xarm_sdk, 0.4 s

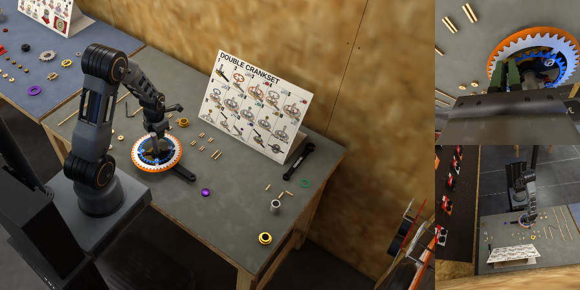R 404 58 73, 1 0 -100, -22 -97 0, 8. Base. Camera -302 -723 1273, 51 36 -78, 58 -82 0
arm.set_servo_cartesian([403.7, 57.8, 72.9, -180.0, -0.5, -13.0])
arm.set_gripper_position(76)
base.move(0.0, 0.0, 0.0)

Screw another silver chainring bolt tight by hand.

arm.set_servo_cartesian([403.0, 57.2, 74.8, -179.7, -0.1, -13.0])
arm.set_gripper_position(202)
base.move(-0.2, 0.0, 0.0)
